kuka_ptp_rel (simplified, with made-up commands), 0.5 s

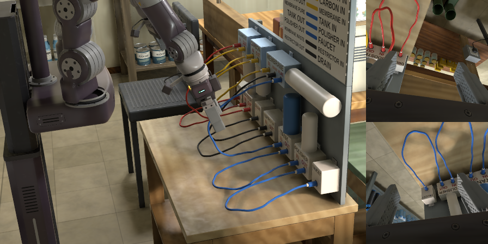R joints 34 2 34 112 32 15 -52, 391 -373 260, 36 -7 -93, 20 98 0, 94. L joints 18 -6 36 119 24 8 -31, 397 287 264, 39 7 -92, -19 98 0, 94. Torso joints 764. Base. Camera 9 -1786 903, 18 90 -40, 97 -23 -6

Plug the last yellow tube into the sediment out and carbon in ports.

END
